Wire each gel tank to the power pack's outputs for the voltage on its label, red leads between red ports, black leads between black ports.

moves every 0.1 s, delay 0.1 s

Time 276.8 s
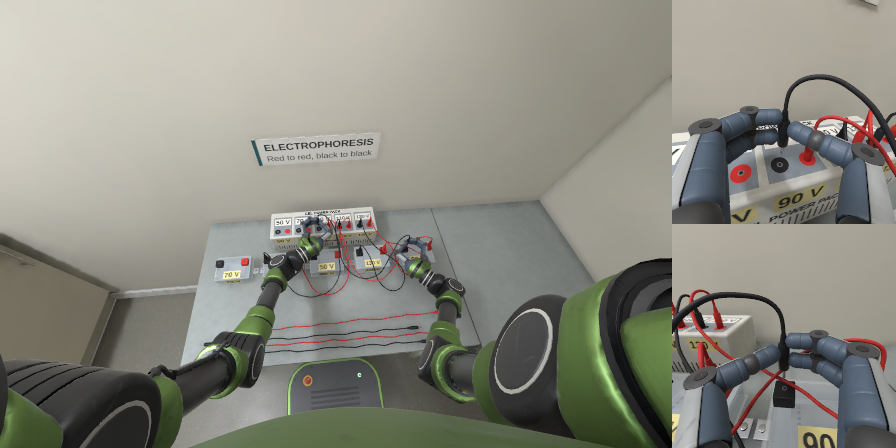C557 R570709367482500598598493518005t500488628i512510631m488511631e561656257 L485700384523500597597500477006t500512627i512490631m488488631e447653261

R499499499
hold
hold
hold
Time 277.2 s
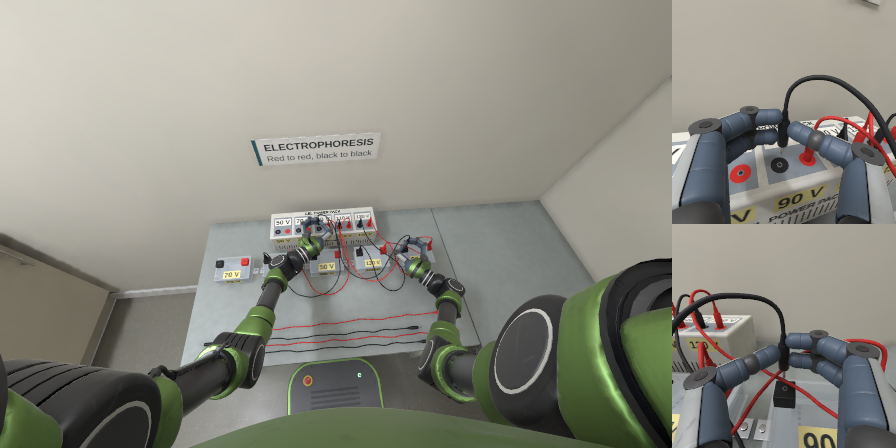C557 R570709367482500598598493518005t500488628i512510631m488511631e561656257 L485700384522500598598500478006t500512627i512490631m488488631e447653261

R499501500 L499501499
R499503499e500504500 L499503499e500504501
R500503499e500505500 L499503499e500505501
hold
hold
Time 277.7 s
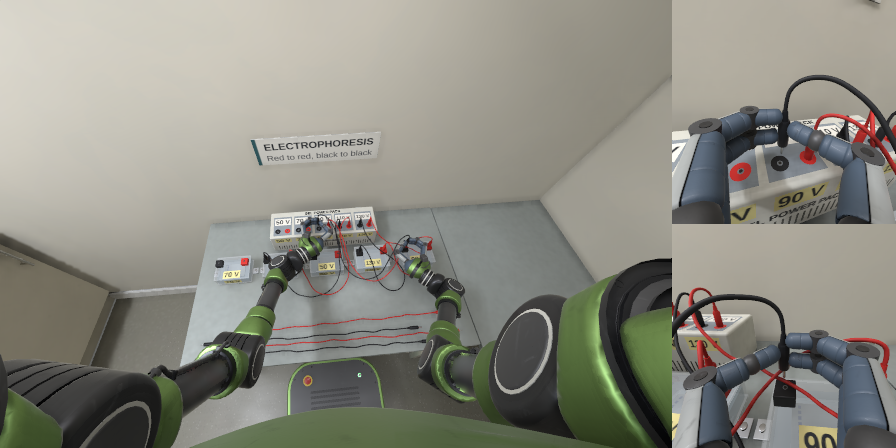C557 R569709367482500598598493518005t500488628i512510631m488511631e561656257 L485700384522500598598500478006t500512627i512490631m488488631e447653261

R499499499
hold
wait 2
R500505499501500500500
R501509500503500500500
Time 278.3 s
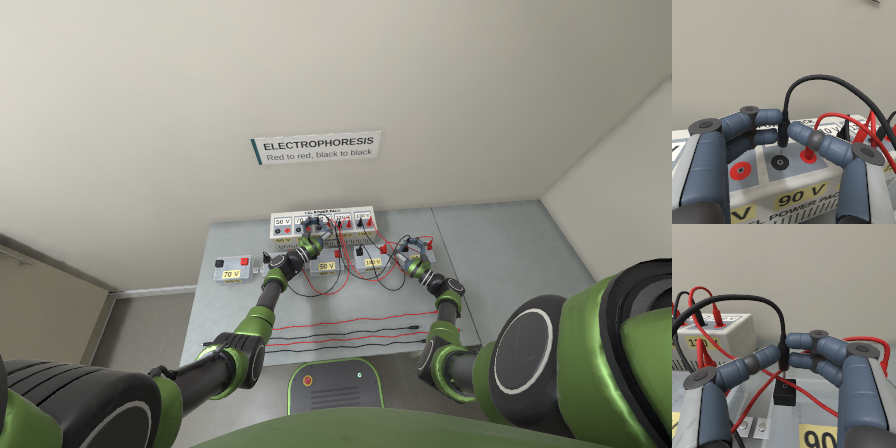C557 R569709367482500598598493518005t500488628i512510631m488511631e561656257 L485700384522500598598500478006t500512627i512490631m488488631e447653260

R502509504
R504505508
R505501511
R505499511
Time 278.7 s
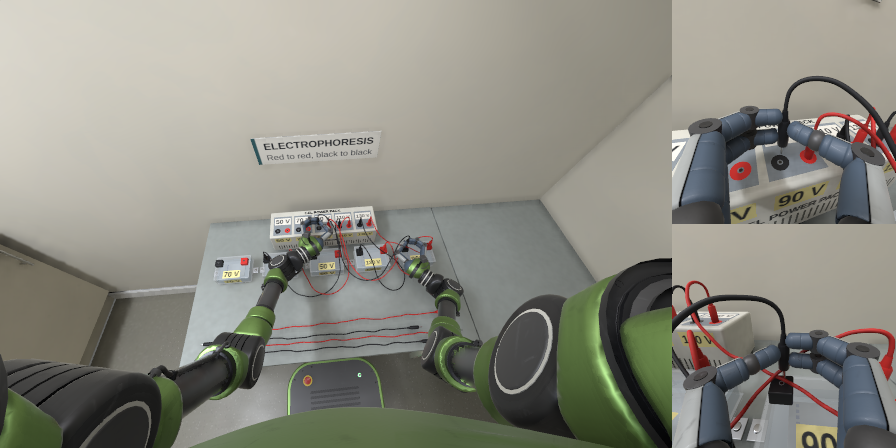C557 R570712369482497598598492517005t500488628i512510631m488511631e564655261 L485700384522500598598500478006t500512627i512490631m488488631e447653260

R501497503
R497495494
R494494487
R493494486
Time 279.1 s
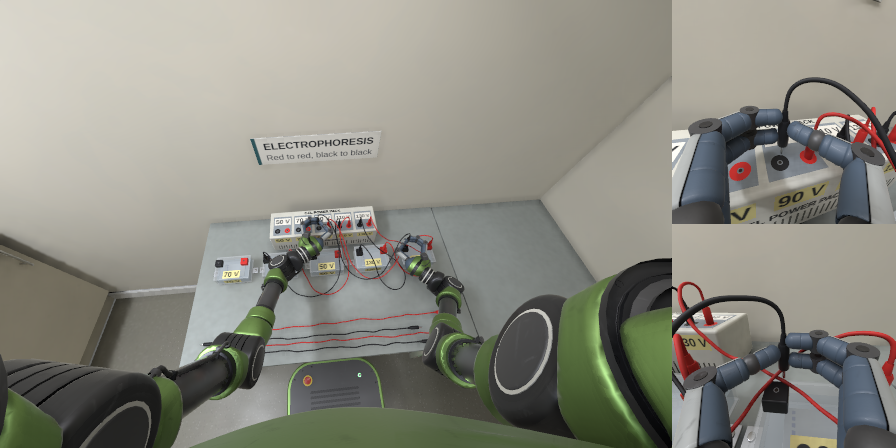C557 R571711369482497598598492518005t500488628i512510631m488511631e565654263 L485700384522500598598500478006t500512627i512490631m488488631e447653260

R495495490
hold
hold
hold
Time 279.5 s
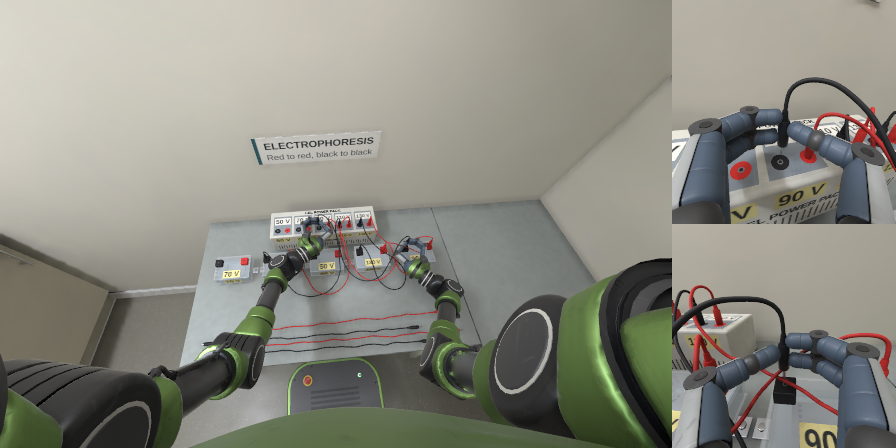C557 R570710367482497598598492517005t500488628i512510631m488511631e562655258 L485700384522500598598500478006t500512627i512490631m488488631e447653261

L500500499
hold
hold
hold
R500503498
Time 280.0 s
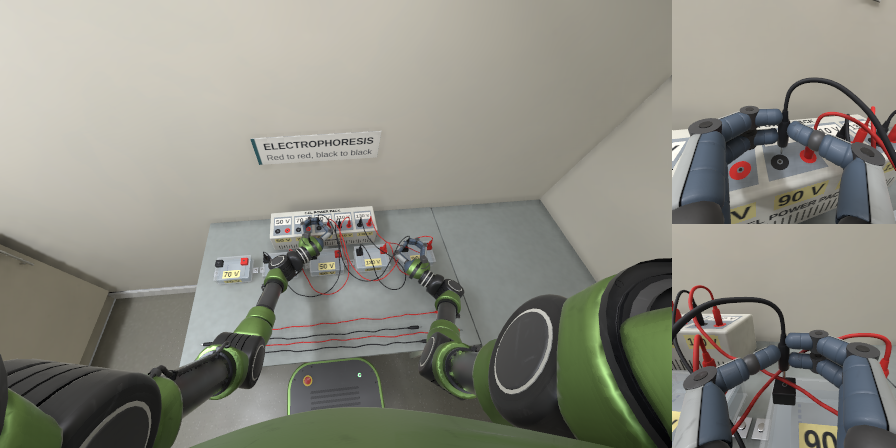C557 R570710367482497598598492518005t500488628i512510631m488511631e562655258 L485700384522500598598500478006t500512627i512490631m488488631e447653261

R500507498
R502507500
R503505504
R504502507
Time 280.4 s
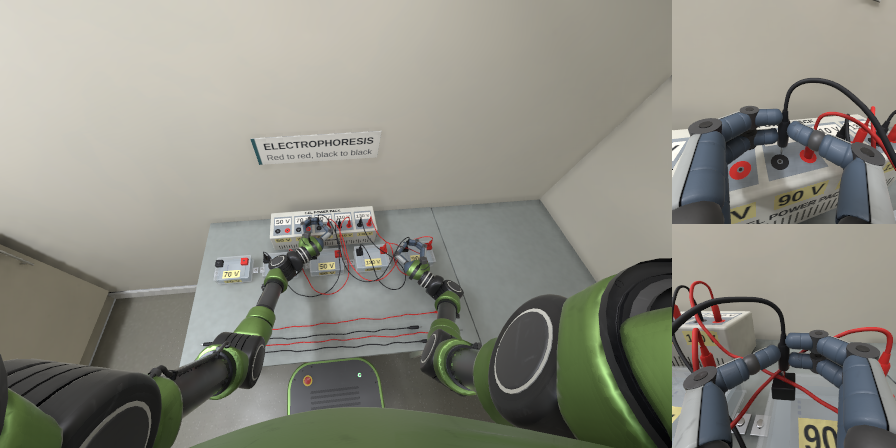C557 R570712367482497598598492518005t500488628i512510631m488511631e563655260 L485700384522500598598500478006t500512627i512490631m488488631e447653261

R504500509
R504499509
R504500508
hold
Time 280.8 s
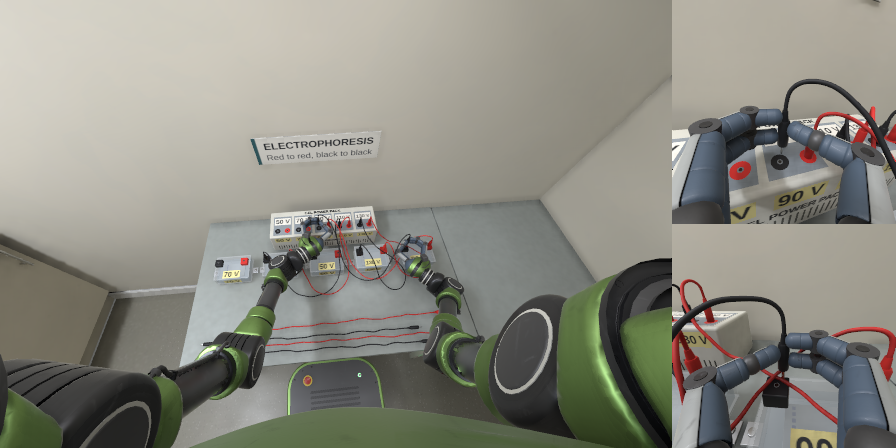C557 R571712370482497598598492518005t500488628i512510631m488511631e565654264 L485700384522500598598500478006t500512627i512490631m488488631e447653261

R501499502
R500499500
hold
Rt500502500i500498499m500497499 Lt500497499m500504498
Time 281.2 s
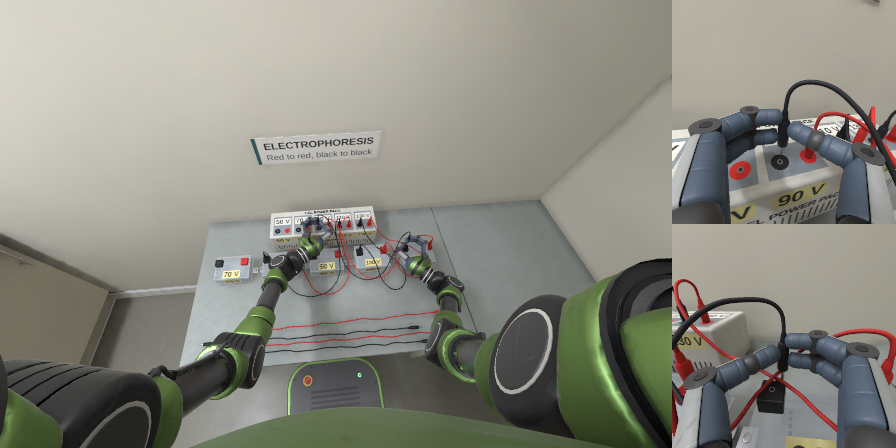C557 R572713371482497598598492518005t500488628i512510631m488510631e566654265 L485700384522500598598500478006t500512627i512490631m488488631e447653260

hold
hold
Rt500503499
hold
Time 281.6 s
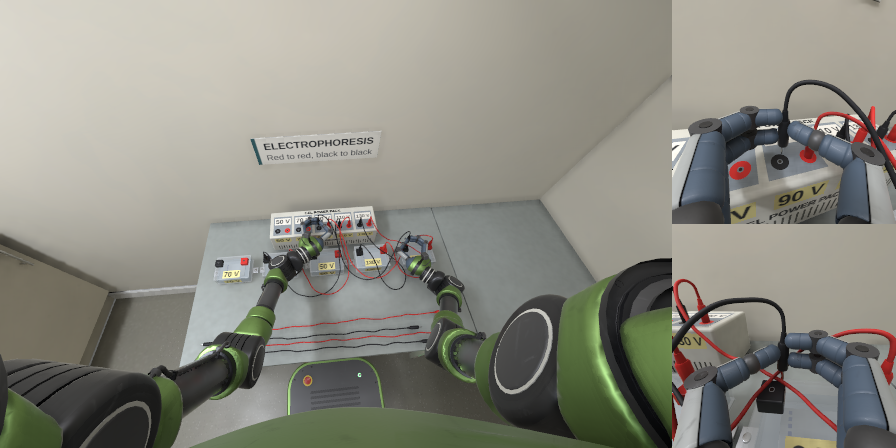C557 R572713371482497598598492518005t500488629i512510631m488510631e566654266 L485700384522500598598500478006t500512628i512490631m488488631e447653261

R499497499
R499494498
R497492495
R495494490
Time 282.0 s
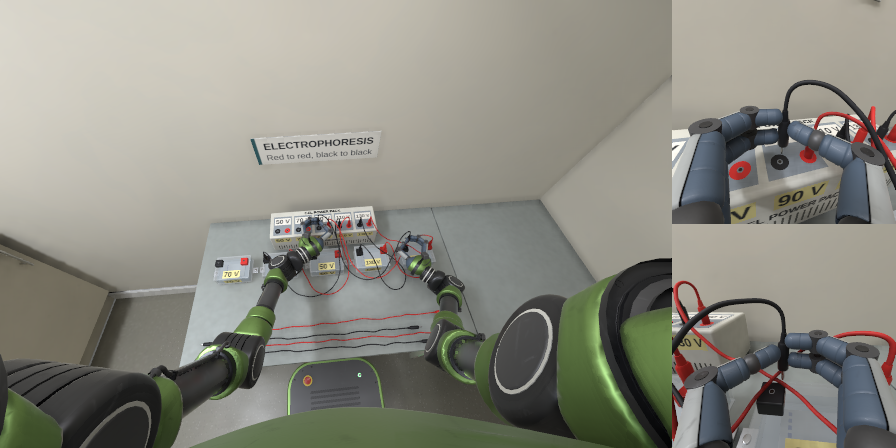C557 R572712371482497598598492518005t500488629i512510631m488510631e566654265 L485700384522500598598500478006t500512628i512490631m488488631e447653260

R494496487
R494498486
R495499489
hold
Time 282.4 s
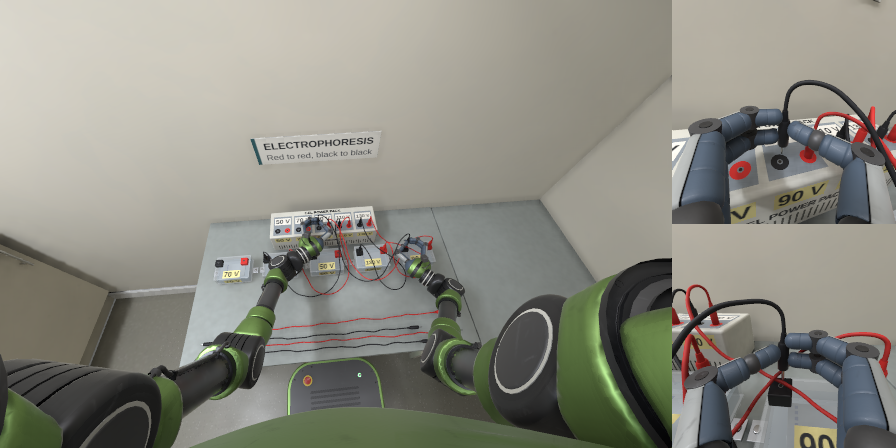C557 R570711367482497598598492518005t500488629i512510631m488510631e563655260 L485700384522500598598500478006t500512628i512490631m488488631e447653261

hold
R499499499
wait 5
R500502499
R500505499
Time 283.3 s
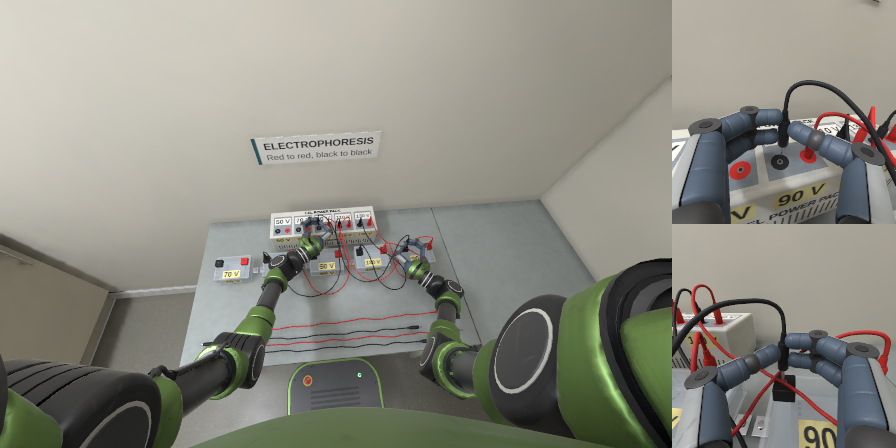C557 R570711366482497598598492518005t500488629i512510631m488510631e562655258 L485700384522500598598500478006t500512628i512490631m488488631e447653261

R501505496
R501503492
R502501489
R501499489
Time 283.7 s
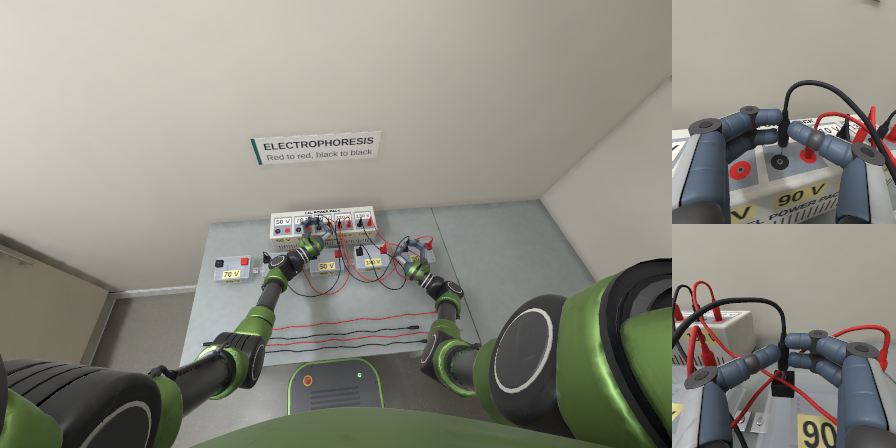C557 R570712366482497598598492518005t500488629i512510631m488510631e563655259 L485700384522500598598500478006t500512628i512490631m488488631e447653260

R500497496
R498496503
R497495508
R497495509
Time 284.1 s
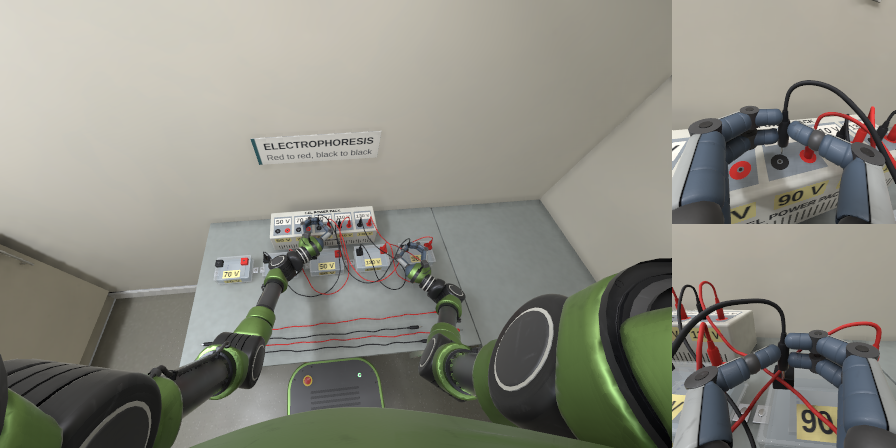C557 R570712364482497598598492517005t500488629i512510631m488510631e562655258 L485700384522500598598500478006t500512628i512490631m488488631e447653261

R498496507
hold
hold
hold
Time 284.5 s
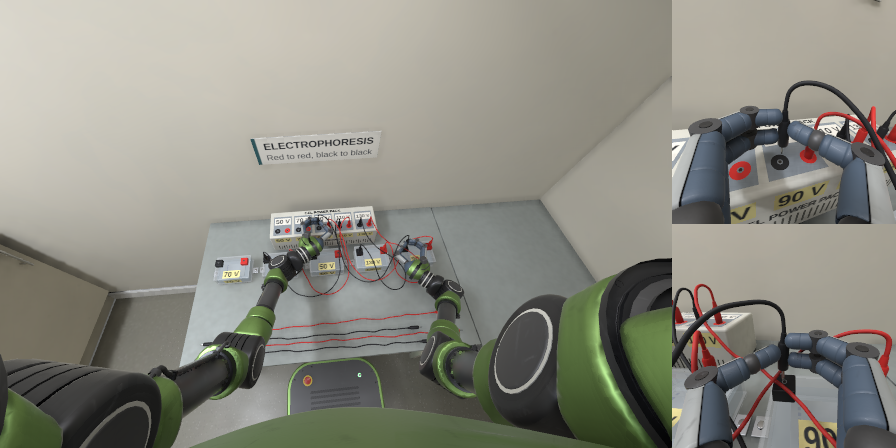C557 R570711367482497598598492518005t500488629i512510631m488510631e562655259 L485700384522500598598500478006t500512628i512490631m488488631e447653260

hold
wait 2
R500501499501500498500 L499503499501500501500
R500503499501500497500 L499506499503500501500
R500504499501500497500 L499509498503500501500
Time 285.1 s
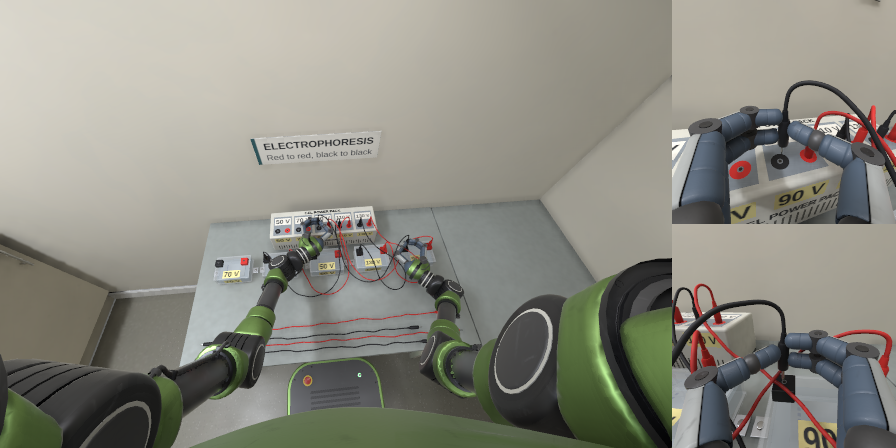C557 R570711367482497598598491517005t500488629i512510631m488510631e562655259 L485700384522500598598501478006t500512628i512490631m488488631e447653261

R500505500 L499509499503500501500
R499506500 L499508499
R499506499500500499500 L499507499
hold
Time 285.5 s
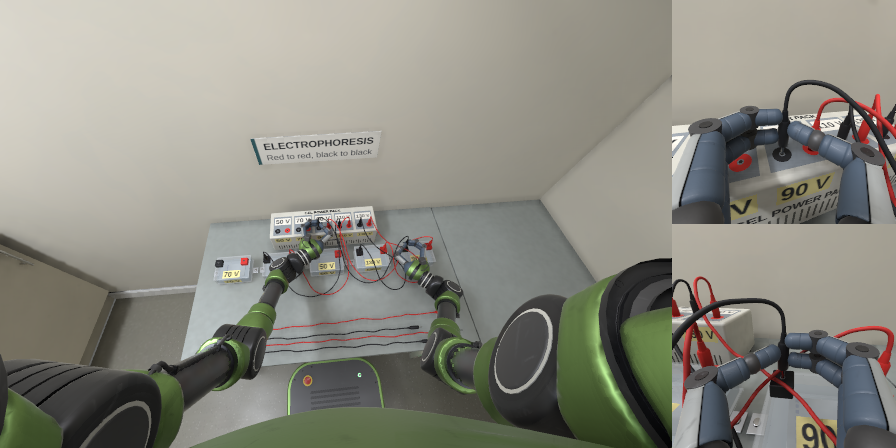C557 R570713367482497598598489517005t500488629i512510631m488510631e563655260 L484704383522497598598503478006t500512628i512490631m488488631e448652264

hold
Rt500503498i500497498m500496497
Rt500504498
Ri500496498
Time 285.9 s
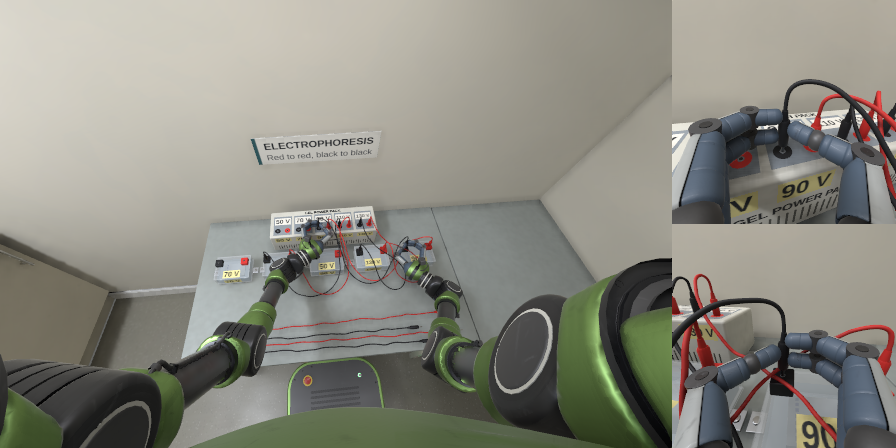C557 R570714367482497598598488517004t500488629i512510631m488510631e564655262 L484704384522497598598503478006t500512628i512490631m488488631e448652266

Rm500496498
R500499499
R500495499
R500490499
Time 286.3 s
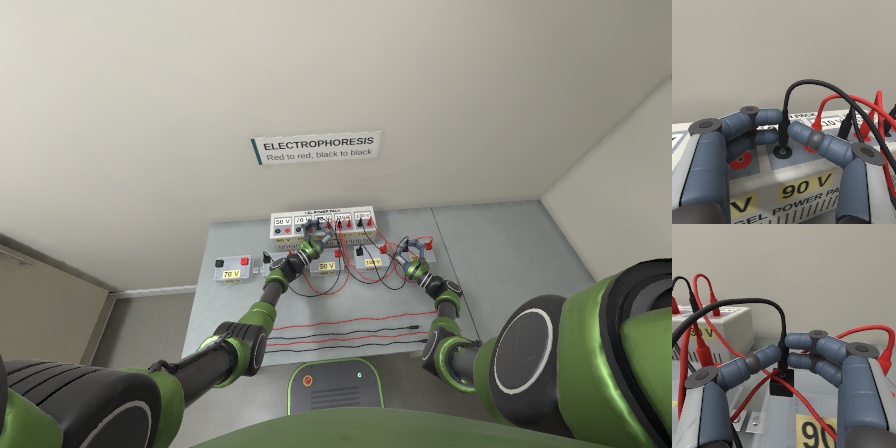C557 R570714367482497598598488517004t500489629i512510631m488510631e564655261 L484704384522497598598503478006t500512628i512490631m488488631e448652266

R499483499i500497498m500497498
R499478499t500502499m500498499
R499475499
R500474499
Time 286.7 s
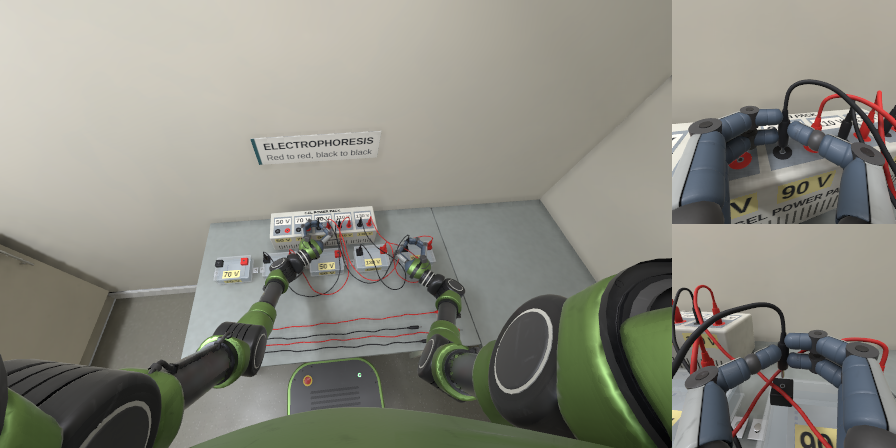C557 R570708367482497598598488518003t500489628i512509630m488510631e561655257 L484704384522497598598503478005t500512628i512490631m488488631e448652266

R500475499i500498499
R499481499
hold
R499495499
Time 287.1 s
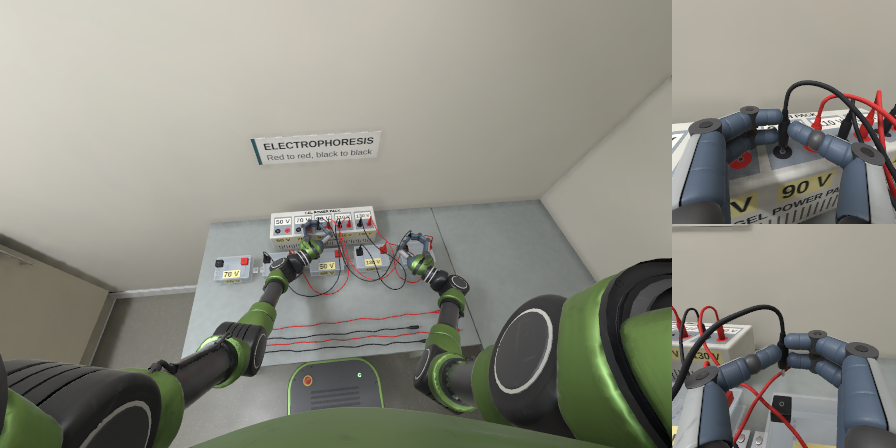C557 R570701367482497598598488517003t500489628i512509630m488510631e558656252 L484704384522497598598503478005t500512628i512490631m488488631e448652266

hold
R500499499t500502500i500498500m500498499
Rt500501502i500498501m500498501
Rt500503502i500496501m500496501
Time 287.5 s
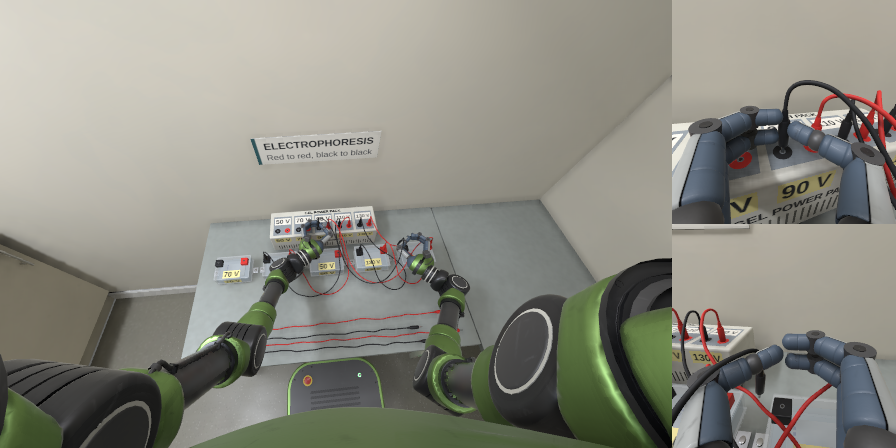C557 R570700367482497598598489517000t500491628i512507629m488508630e558656252 L484704384522497598598503478005t500512628i512490631m488488631e448652266

Rt500503502i500496501m500496501
Rt500504500i500495500m500495500
Rt500505500i500496500m500495500
Rt500502499i500499499m500499499 Lt500496498m500503499
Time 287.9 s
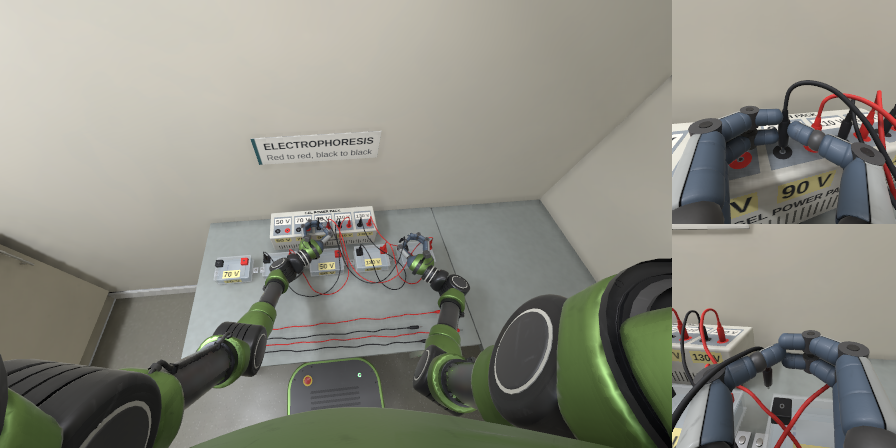C557 R570700367482497598598488517000t500494630i512503631m488504631e558656252 L484704384522497598598503478005t500512628i512490631m488488631e448652266

Rt500504497i500498498m500498498
Rt500506496i500495497m500496497 L500499499
Rt500506496m500495497
Rm500495498
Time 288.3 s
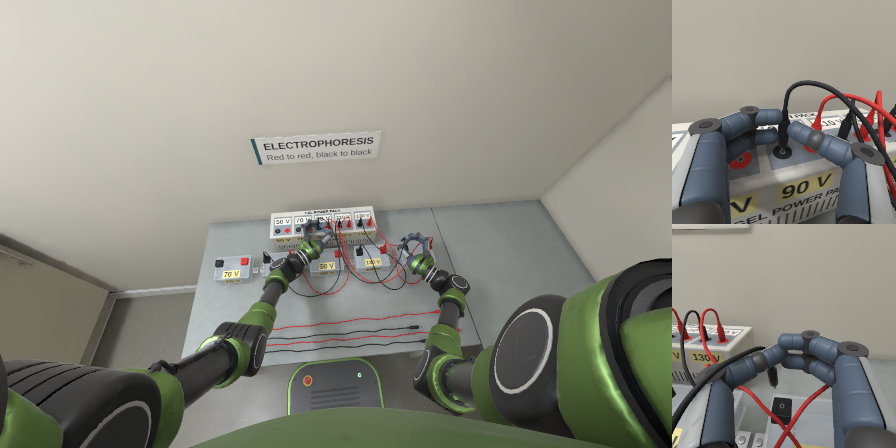C557 R570700367482497598598488517000t500495629i512503630m488503631e558656252 L484704384522497598598503478005t500512628i512490631m488488631e448652266

hold
hold
Lt500497498
Li500503499m500502499
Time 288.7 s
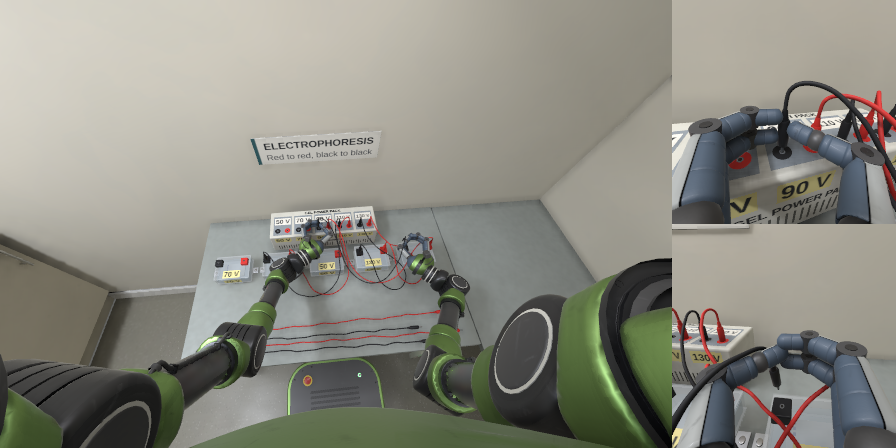C557 R570700367482497598598488517000t500495629i512502631m488502631e558656252 L485704384522497598598503478005t500512628i512490631m488488631e448652266

hold
Lt500498499
hold
hold
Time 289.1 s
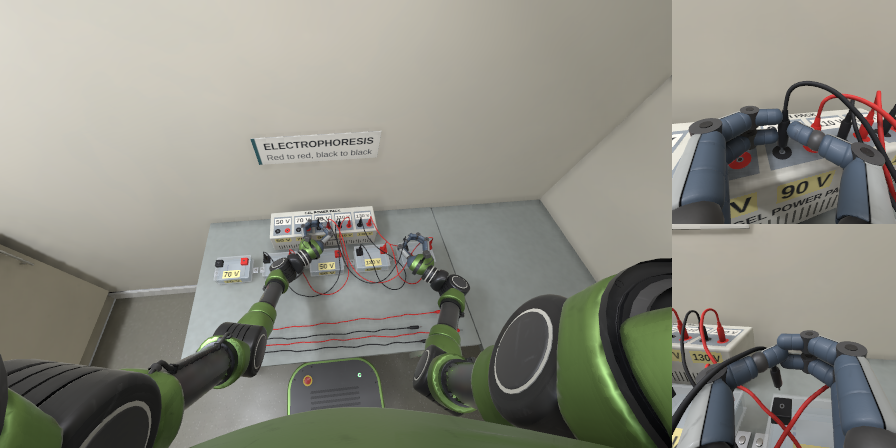C557 R570700367482497598598488517000t500495629i512502631m488502631e558656252 L485704384522497598598503478006t500512628i512490631m488488631e448652266

hold
hold
hold
hold
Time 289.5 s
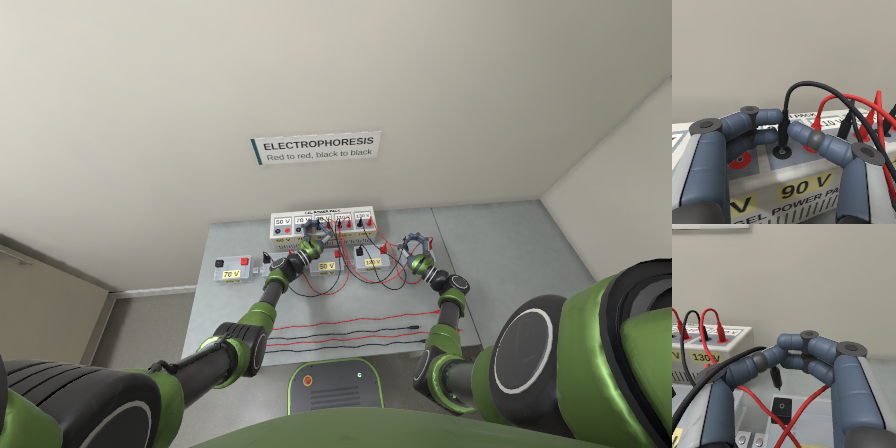C557 R570700367482497598598488517000t500495629i512502631m488502631e558656252 L485704384522497598598503478006t500512628i512490631m488488631e448652266

hold
hold
hold
hold
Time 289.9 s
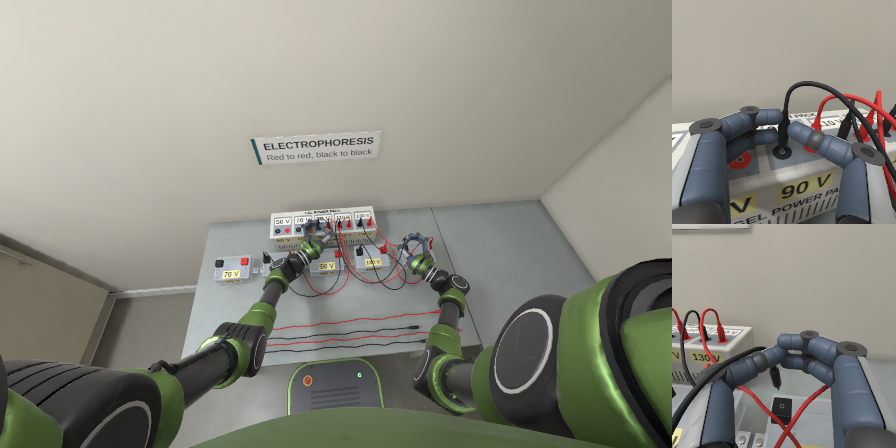C557 R570700367482497598598488517000t500495629i512502631m488502631e558656252 L485704384522497598598503478006t500512628i512490631m488488631e448652266

hold
hold
hold
hold
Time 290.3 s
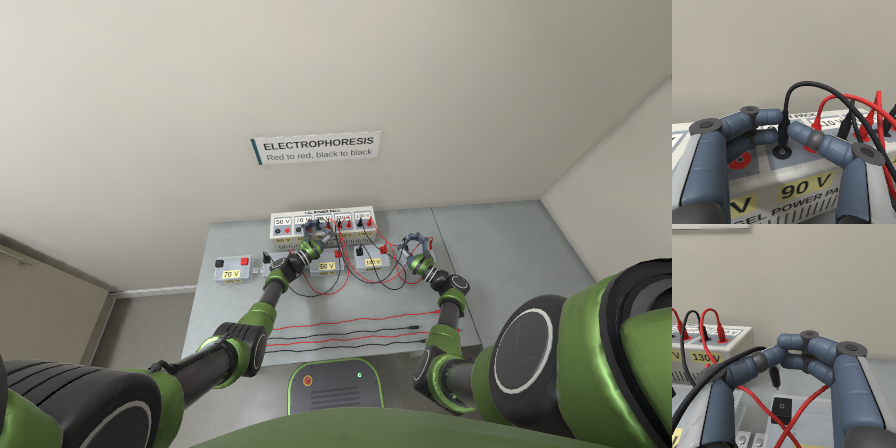C557 R570700367482497598598488517000t500495629i512502631m488502631e558656252 L485704384522497598598503478006t500512628i512490631m488488631e448652266

hold
hold
hold
hold
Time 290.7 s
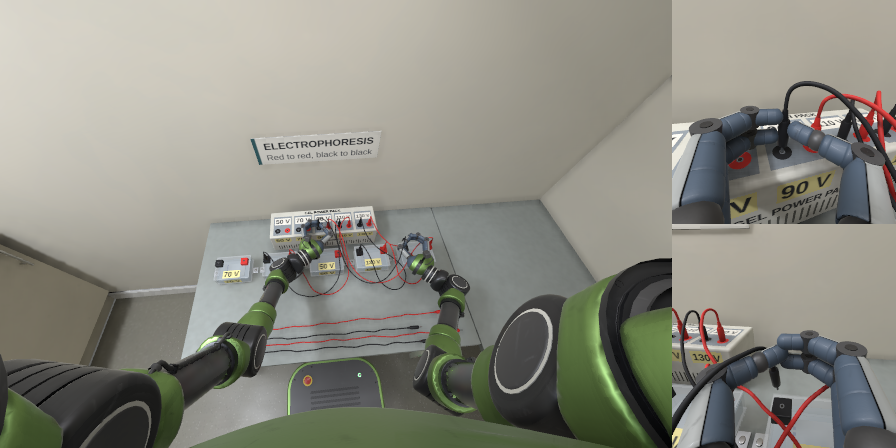C557 R570700367482497598598488517000t500495629i512502631m488502631e558656252 L485704384522497598598503478006t500512628i512490631m488488631e448652266

hold
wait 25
L499501499t500496498i500504498m500503498
L499503499t500493496i500506496m500506496
L499505499t500489493i500509494m500509495
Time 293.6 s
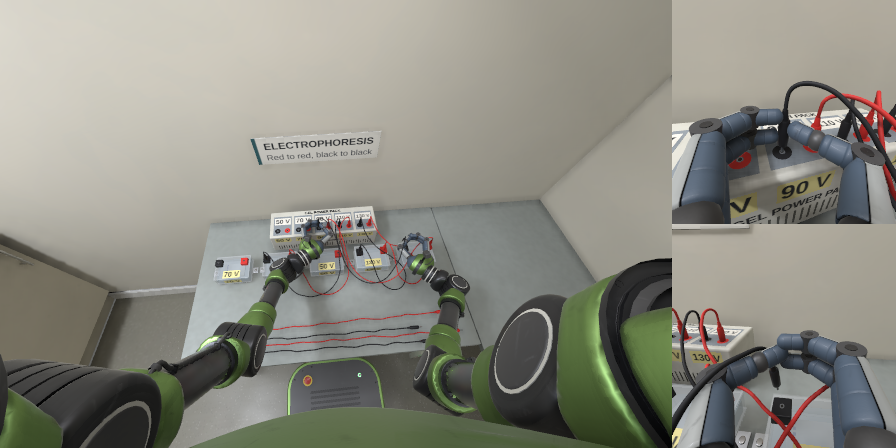C557 R570700367482497598598488517000t500495629i512502631m488502631e558656252 L485704384522497598598503478005t500512628i512490631m488488631e448652266

L499508498t500488492i500511493m500510494
L499510498t500487491i500512493m500511494
L499510498t500487491i500513492m500512493
L499511498
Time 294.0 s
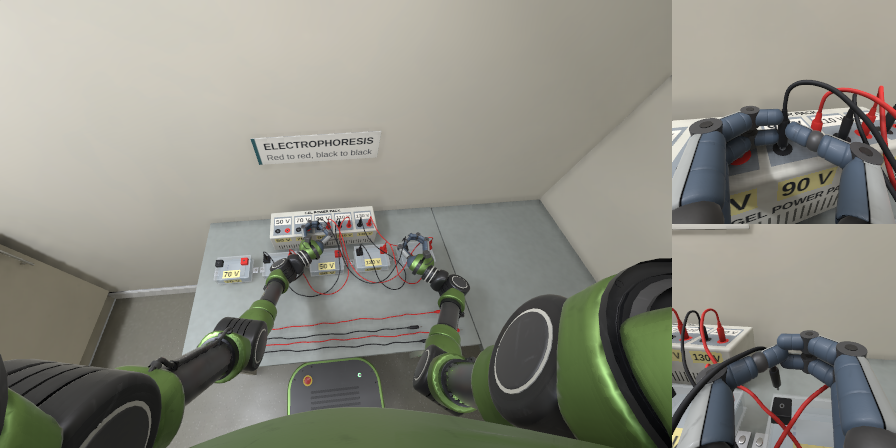C557 R570700367482497598598488517000t500495629i512502631m488502631e558656252 L485706384522496597598503478003t500510626i512491630m488489630e448651269

L499513497
Lt500488493
hold
L499508498
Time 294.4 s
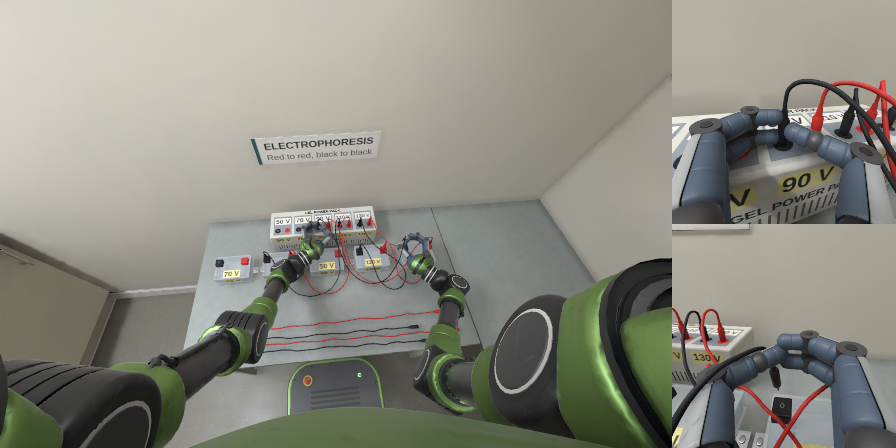C557 R570700368482497598598488517000t500495629i512502631m488502631e558656253 L485707385522496597598503478002t500509625i512490630m488489630e448650273

hold
hold
hold
hold
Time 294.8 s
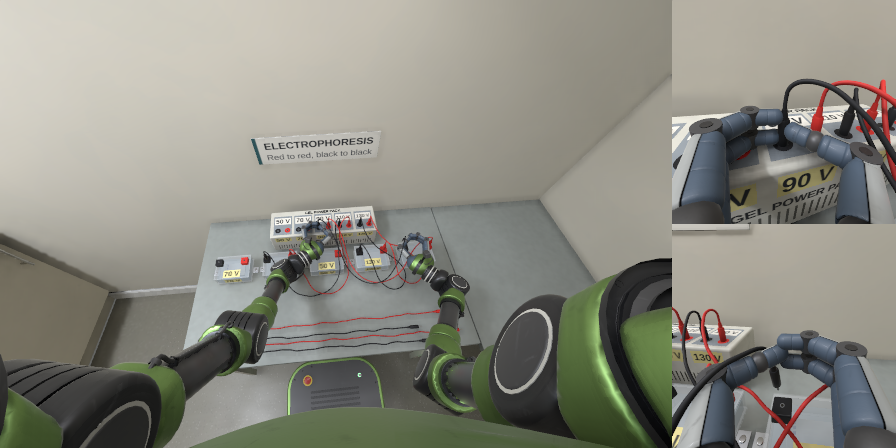C557 R570700368482497598598488517000t500495629i512502631m488502631e558656253 L485707385522496597598503478002t500509625i512490630m488489630e448650273

hold
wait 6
L499504498
L499501498t500491495i500510494m500509495
L499500498t500497498i500504498m500503498
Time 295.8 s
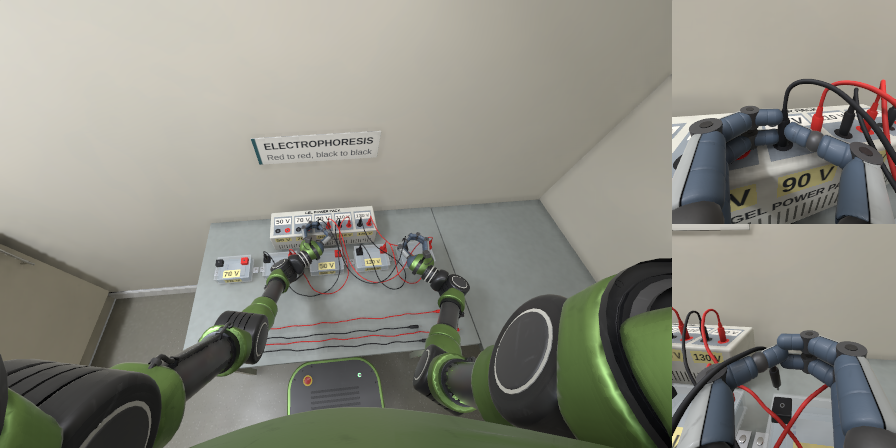C557 R570700368482497598598488517000t500495629i512502631m488502631e558656253 L485707385522496598598503478002t500509625i512490630m488489630e448650272

Lt500501500i500499500m500499500
Lt500502500i500498500m500498500
Lt500503500i500497500m500497500
Lt500503500i500497500m500497500
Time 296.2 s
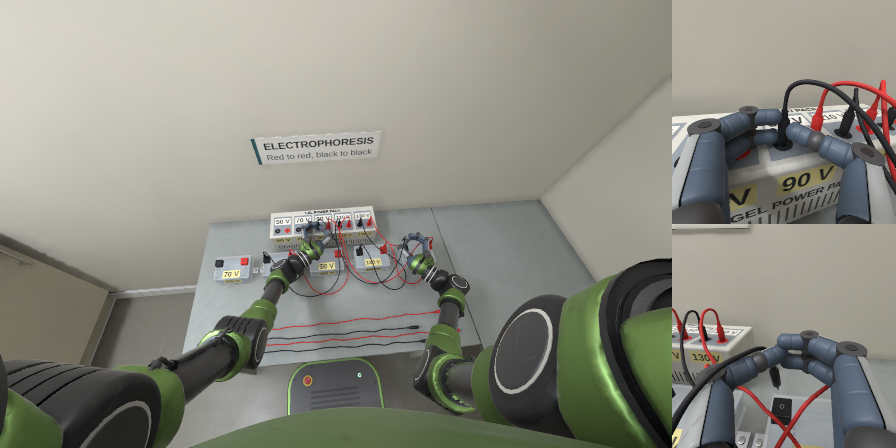C557 R570700367482497598598488517000t500495629i512502631m488502631e558656252 L485707384522497598598503478006t500511626i512489631m488487631e448651269

hold
Lm500498500
Lt500499500
hold
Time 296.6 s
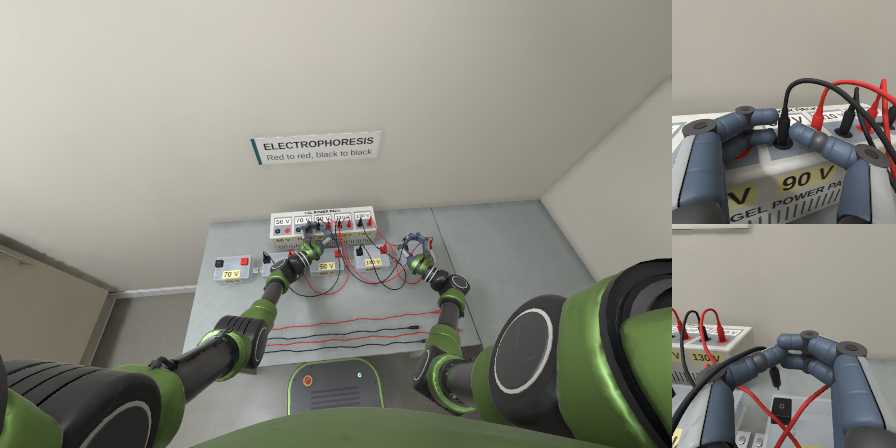C557 R570700367482497598598489517000t500495629i512502631m488502631e558656252 L484707384522497598598503478011t500514626i512486631m488485631e448650269

hold
hold
L499499499
hold
L498499499m500499499
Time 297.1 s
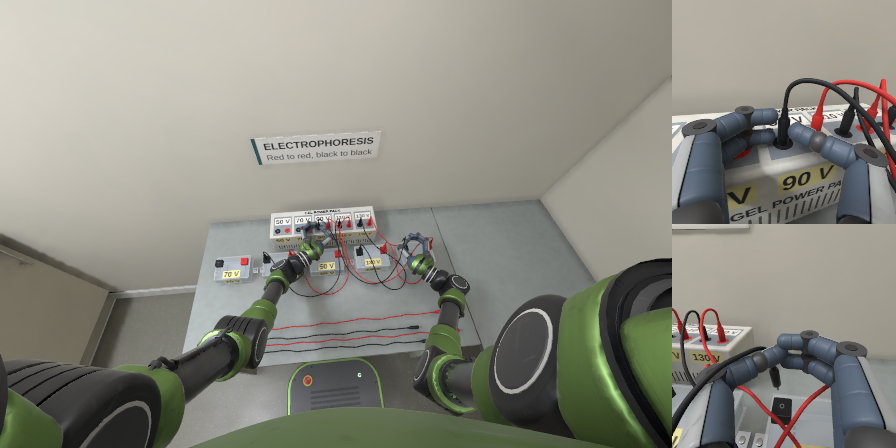C557 R570700367482497598598488517000t500495629i512502631m488502631e558656252 L484707384522497598598503478010t500513626i512486631m488484630e448650269

hold
hold
hold
hold
hold
hold
Lt500499499m500501500
Lm500501501
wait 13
Lm500501499
hold
hold
hold
hold
hold
hold
hold
Lt500500501m500500501
hold
hold
Lt500499500
hold
hold
hold
Lt500500499
hold
Lm500500499
hold
R500494498499500501500t500503497i500498498m500498498
